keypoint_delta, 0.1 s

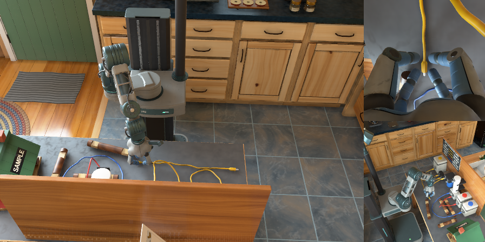R -170 1361 1034, 1 99 11, -72 8 -69, 31, tips 0 -25 157, 24 0 157, 0 25 157, -25 0 157. Base. Camera 1401, 1 73 68, 100 -1 0

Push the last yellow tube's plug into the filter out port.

R498517503504500504497501498t500500500i501500500m500501500r499500500 B500500500
